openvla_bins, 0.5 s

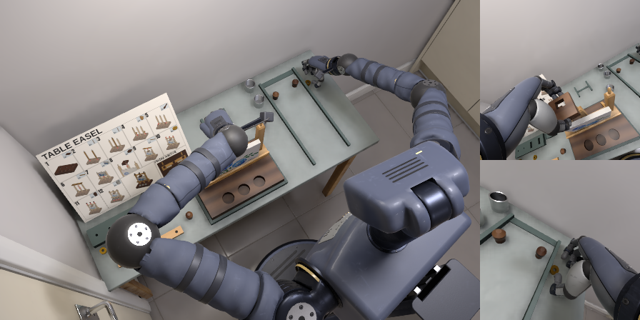R 262 -306 1622, -17 46 87, -50 -80 33, 19, tips 16 23 106, 17 71 107, 6 44 74, -10 40 66, -21 39 59. L -35 -72 1161, 12 31 94, 50 80 -32, 46, tips 15 -16 124, 23 -77 125, 6 -77 125, -10 -42 56, -22 -41 51. Base. Camera 1405, 1 -39 -92

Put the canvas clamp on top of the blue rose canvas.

128 128 128 128 128 128 51 128 128 128 128 128 128 128 128 128 128 128 128 128 128 128 139 127 140 126 126 129 82 127 129 127 128 128 128 128 128 128 128 128 128 128 128 128 128 128 128
